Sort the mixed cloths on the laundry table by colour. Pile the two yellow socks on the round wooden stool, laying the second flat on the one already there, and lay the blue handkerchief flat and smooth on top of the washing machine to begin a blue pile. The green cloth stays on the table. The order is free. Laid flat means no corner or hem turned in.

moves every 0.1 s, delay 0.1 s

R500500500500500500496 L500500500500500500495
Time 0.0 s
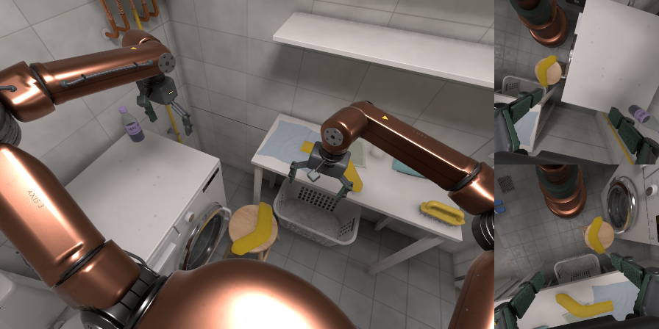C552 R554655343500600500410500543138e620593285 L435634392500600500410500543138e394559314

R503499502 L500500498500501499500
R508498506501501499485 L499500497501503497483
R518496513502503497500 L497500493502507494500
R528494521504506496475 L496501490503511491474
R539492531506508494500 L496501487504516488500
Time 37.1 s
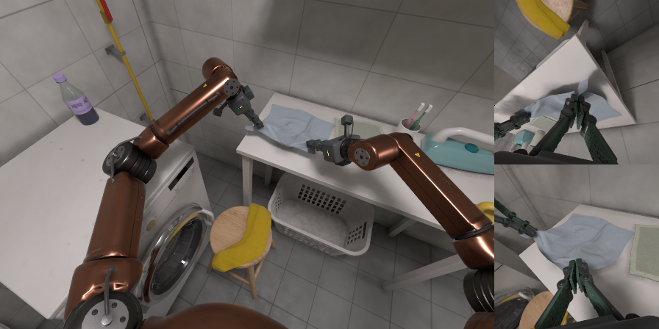C552 R558646385470565570592500540001e619614263 L511645412550586513477499597002e421621341

R485440499503498501500 L485440499504497502500e497466501
R483437499503498501500 L484437499504497502500
R484438499503498501500 L484438499504497502500
R484443499503498501500 L485443499503497502500
R486450499502498501500 L486449499503497502500
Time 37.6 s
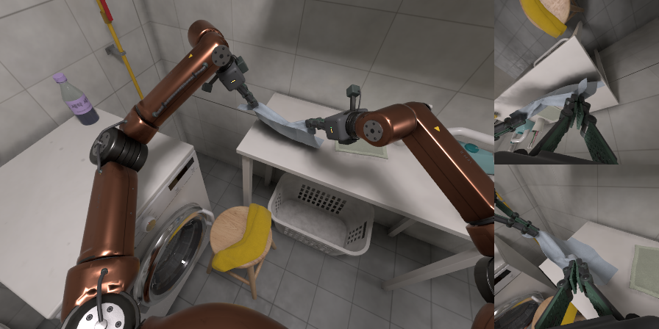C552 R552620385467562571591499542001e617602265 L505619411547586520473493596002e420608341

R489459499502499501500 L489458499502497502500
R491465500502499501500 L491466499502498502500
R493475500 L493476499
R495484500 L496484499
R497491500 L498491500501500500500
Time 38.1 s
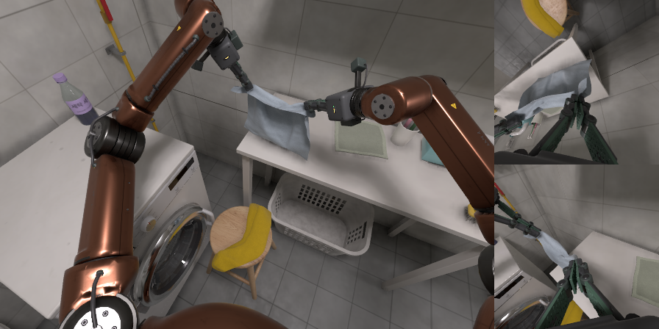C552 R548604385465560572590499544001e613594267 L500604411544587523470489595002e422598341

hold
hold
R500500499
hold
hold
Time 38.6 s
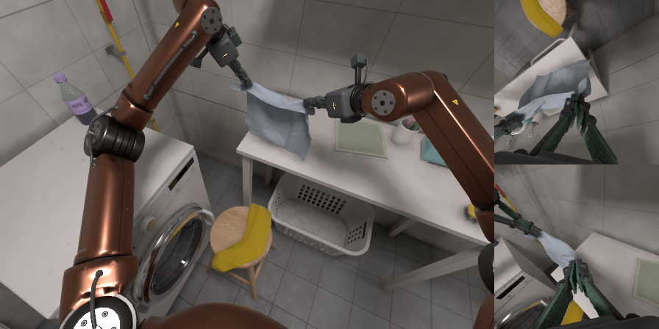C552 R547603385465560572590499544001e612593267 L500602411544587524470489595002e422597341

hold
hold
R497497500 L496497499500499500500
R492493500501499500500 L491493499501499500500
R484488500 L484488499501499501500
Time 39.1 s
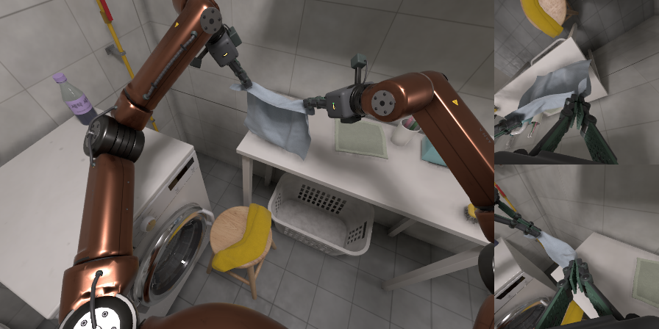C552 R546602385465559572590499544001e612593267 L499602411544587524470489595002e422597341

R477483500501499501500 L477483498502499501500
R470477501502499501500 L469477498502498501500
R463473501502499501500 L461473498503497501500
R455469501503498501500 L453469498503497502500
R449468502 L446468497503497502500
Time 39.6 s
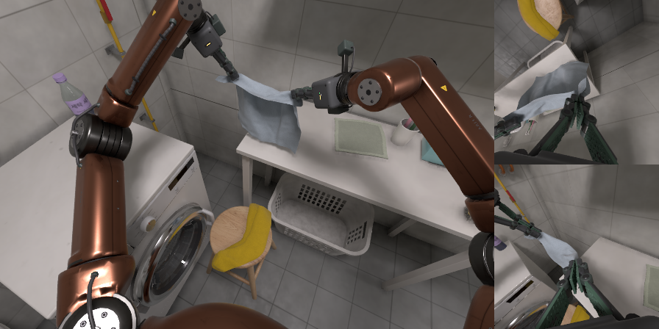C552 R535594386463557573589499546001e607589271 L487593411542586528467485593002e417594339

R443471502503498501500 L441470497503497502500e473484487
R439475502 L438474497503497502500e468486484
R437481502503498501500 L435481497503498502500
R437486502 L434486497503498502500
R436492502502498501500 L434493498502498502500
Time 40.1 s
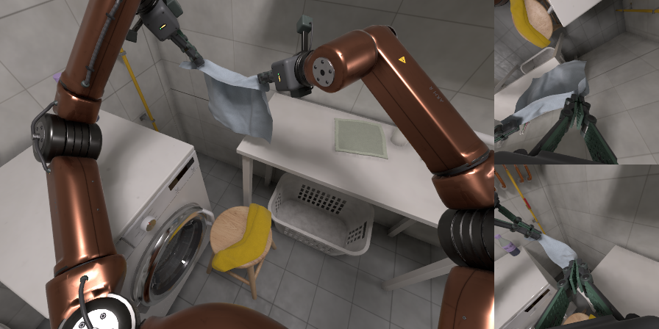C552 R510583387460555574588499548001e592580278 L461582410538586534464480591002e404588333

R434495502502499501500 L433497497502498502500
R434500502502499501500 L433500497502498502500
R435503502502499501500 L433503497502498501500
R435505502502499500500 L433504498501498501500
R435504502502499500500 L433504497501498501500
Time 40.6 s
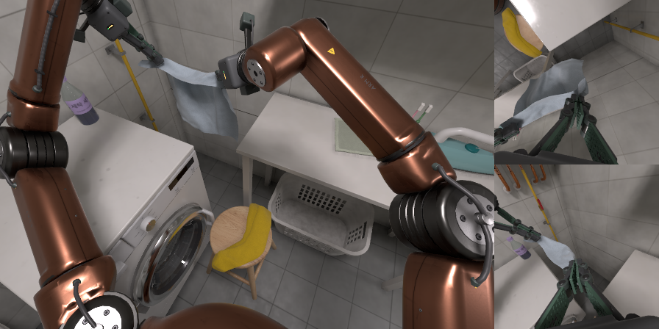C552 R481582388459553574587499549001e572576283 L432581409536586538462476589002e390587324

R434504501502499500500 L433504497502498502500e474496476
R435504501502499501500 L433505497e476494476
R435505502502499501500 L433505498502498502500
R436505502502499501500 L434504498
R437507501 L436506497502498502500
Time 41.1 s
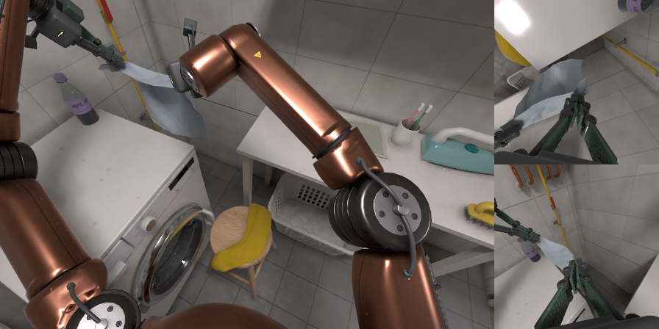C552 R453585389457551575586498551001e547575285 L402584408533585541460474588002e379586314

R442510499502499501500 L440510495
R452519495501499500500 L451520492500499501500
R463527490500498500500 L462527488499499500500
R470532482499498499500 L469531481497500500500
R471530474498498499500 L470529474496500499500
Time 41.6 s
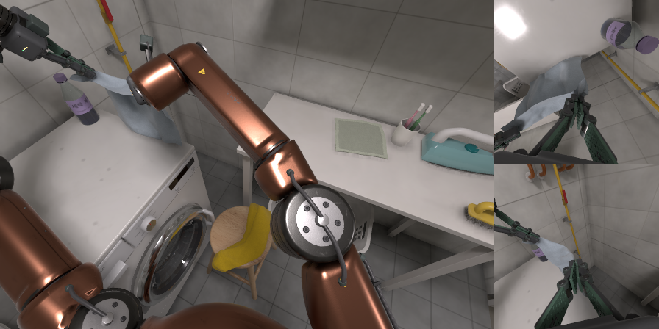C552 R431593388456551574585498552001e524579282 L380592405532585541459473587002e372585305

R469524466497497499500 L469524465496500499500
R468520461497497498500 L468519460496500498500e488472455
R470519457497497498500 L470518456495500498500e492474458
R473520454497497498500 L473519456495501498500
R478523454496497498500 L477523454494501499500
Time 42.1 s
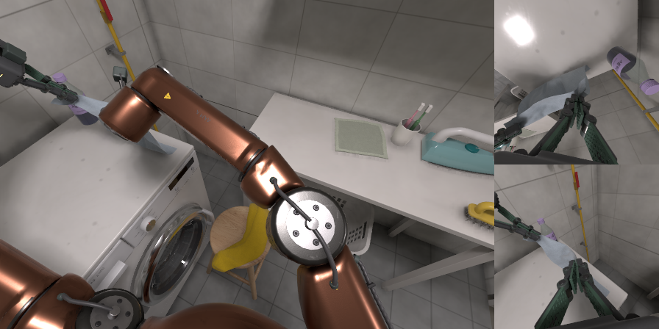C552 R417603372454554570583498556001e521579282 L366602390534587536459480589002e365574285

R481525454496496498500 L480524454494501499500
R484527456496496498500 L483527455494501498500
R486530458496496497500 L485530458494501498500
R487533462495497497500 L487533462494501498500
R488535464495496497500 L488535465494501498500
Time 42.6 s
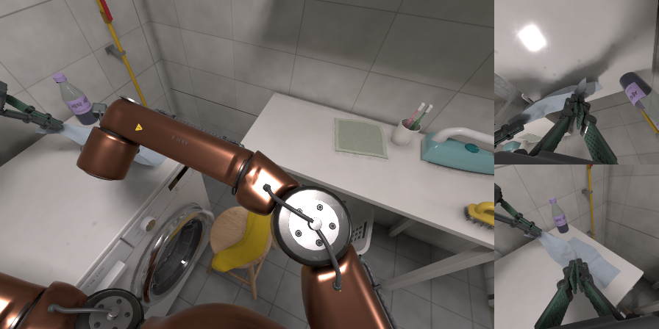C552 R409615353453559565580498560001e522577282 L358614371537588528460488591002e363567269

R490536467496496498500 L490536467494501498500
R491538469496497498500 L490537469494500499500e493505484
R491538470497497498500 L491537469495500499500
R491537470497498498500 L491536470496500499500
R491536471498498498500 L492536471496501499500
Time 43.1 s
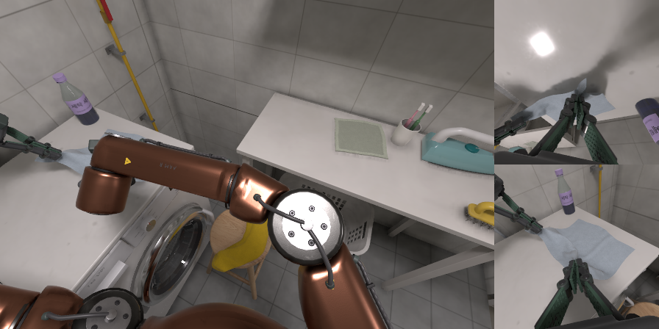C552 R404631340452564560577499564001e521581282 L353631357540589521460496592002e361567261

R493534473497498499500 L493534474
R494531479 L494531480497501500500
R496528485 L495526485498500500500
R498526491 L498523491
R500524496 L499521495
